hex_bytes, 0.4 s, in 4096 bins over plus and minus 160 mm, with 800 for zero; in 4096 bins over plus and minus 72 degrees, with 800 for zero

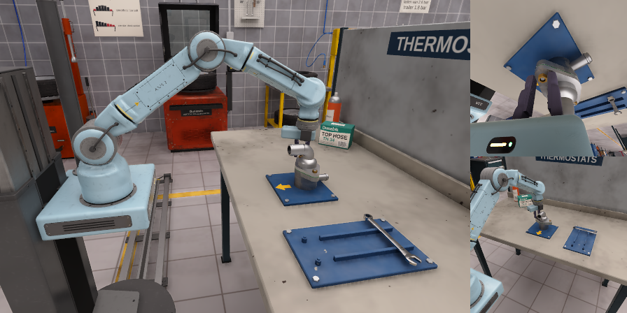R 226 342 829, 0 100 0, 96 0 -28, 20. Base. Camera 440, 0 39 92, 100 0 0

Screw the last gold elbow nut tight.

8357EB7FD7FE7FB488B88800800800
